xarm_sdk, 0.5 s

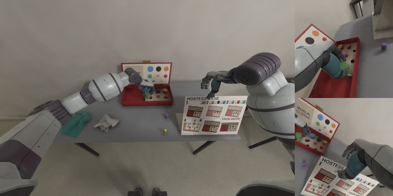R 541 -346 333, 3 0 -100, 100 -6 3, 59, tips 21 18 153, 30 98 155, 5 98 155. L 710 -5 135, -1 0 -100, -58 82 0, 32, tips 21 -31 153, 30 -84 154, 5 -84 154. Base. Head 0 48. Camera 128 0 732, 67 0 -74, 0 -100 0
right.set_servo_cartesian([541.0, -345.9, 333.2, 178.5, 0.2, 86.3])
right.set_gripper_position(425)
right.move_thumb(21.0, 18.0, 153.5)
right.move_index(30.0, 97.6, 154.6)
right.move_middle(5.4, 98.0, 154.7)
left.set_servo_cartesian([710.1, -5.3, 134.8, 179.8, -0.4, -144.8])
left.set_gripper_position(230)
left.move_thumb(21.2, -31.4, 152.7)
left.move_index(30.2, -83.6, 154.1)
left.move_middle(5.3, -84.5, 154.1)
base.move(0.0, 0.0, 0.0)
head.move(0.0, 47.9)

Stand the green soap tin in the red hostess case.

right.set_servo_cartesian([541.0, -346.0, 333.1, 178.5, 0.0, 86.3])
right.set_gripper_position(428)
right.move_thumb(20.9, 18.1, 153.5)
right.move_index(29.9, 98.0, 154.5)
left.set_servo_cartesian([772.3, -29.2, 98.2, 180.1, -0.1, -146.0])
left.set_gripper_position(123)
left.move_thumb(21.4, -39.8, 151.0)
left.move_index(30.0, -79.0, 152.5)
left.move_middle(5.6, -80.6, 153.0)
base.move(-0.1, -0.1, 0.0)
head.move(0.1, 47.9)
